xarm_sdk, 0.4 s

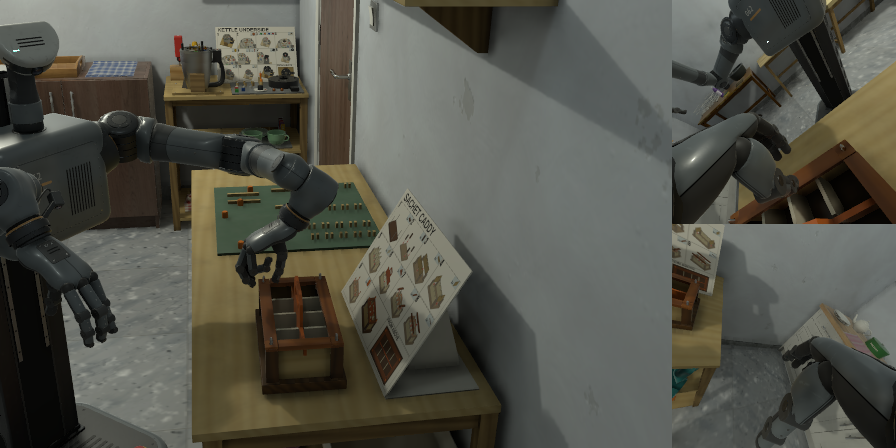R 535 -337 273, 0 0 -100, 100 0 0, 96, tips 17 -13 122, 29 106 123, 6 107 125, -18 107 121. L 573 107 157, 1 -3 -100, 77 64 -1, 32, tips 16 -23 123, 26 -71 125, 6 -71 125, -13 -40 66. Base. Camera 1363 -1010 879, -45 80 -40, 87 50 2
right.set_servo_cartesian([535.0, -336.8, 272.7, -179.9, -0.1, 90.0])
right.set_gripper_position(850)
right.move_thumb(16.8, -12.7, 121.9)
right.move_index(29.1, 106.0, 123.5)
right.move_middle(5.6, 107.0, 124.6)
right.move_ring(-18.0, 106.8, 121.1)
left.set_servo_cartesian([573.0, 107.1, 157.1, -179.6, 1.7, 130.0])
left.set_gripper_position(282)
left.move_thumb(16.2, -22.8, 123.4)
left.move_index(25.7, -70.9, 124.7)
left.move_middle(5.6, -71.4, 124.9)
left.move_ring(-13.1, -39.9, 66.2)
base.move(0.0, 0.0, 0.0)

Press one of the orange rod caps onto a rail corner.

right.set_servo_cartesian([534.6, -335.7, 273.4, -180.0, 0.0, 90.0])
left.set_servo_cartesian([505.2, 181.5, 171.4, -179.7, 1.0, 141.5])
left.move_thumb(16.3, -22.7, 123.4)
left.move_index(25.2, -71.1, 124.7)
left.move_middle(5.6, -71.9, 124.8)
left.move_ring(-13.3, -40.0, 66.0)
